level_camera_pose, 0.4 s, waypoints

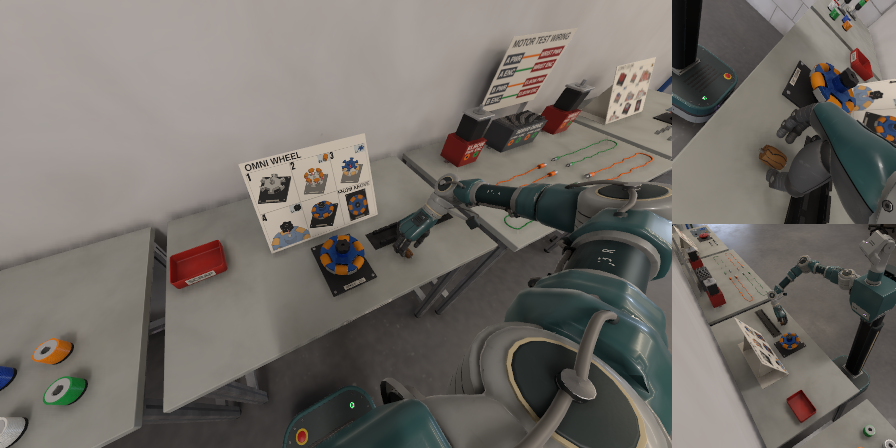R 234 601 412, 1 100 0, -90 1 -44, 44, tips 15 17 124, 24 76 125, 6 76 125, -10 40 66, -22 39 60. Base. Head -26 49. Camera 643, 0 76 65, 100 0 0
R558650353501600500410501456044t500500500i500500500m500500500r500500500l500500500 B500500500 E500500

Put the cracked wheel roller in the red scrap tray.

R558656353501600500411501455018t500514500i500487500m500488500r500500499
